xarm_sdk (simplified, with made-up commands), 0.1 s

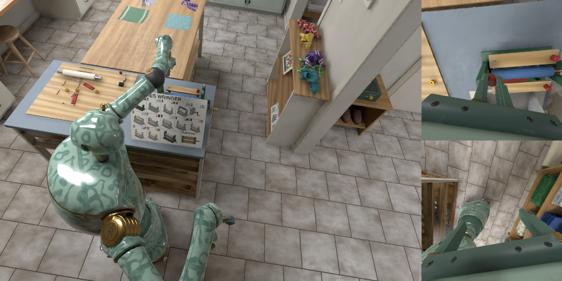R 341 -332 273, 1 0 -100, 0 -100 0, 110. L 460 617 212, -1 -1 -100, 68 -73 0, 16. Base. Camera 219 -489 1219, 27 47 -84, 93 -37 9
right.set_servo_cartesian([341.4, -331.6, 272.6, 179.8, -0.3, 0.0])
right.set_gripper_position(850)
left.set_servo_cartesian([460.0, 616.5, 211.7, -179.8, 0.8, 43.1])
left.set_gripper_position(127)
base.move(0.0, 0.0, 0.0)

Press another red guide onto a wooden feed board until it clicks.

right.set_servo_cartesian([341.3, -331.4, 272.7, 179.8, -0.3, 0.0])
left.set_servo_cartesian([470.7, 616.4, 161.5, -180.1, 0.1, 44.9])
left.set_gripper_position(0)
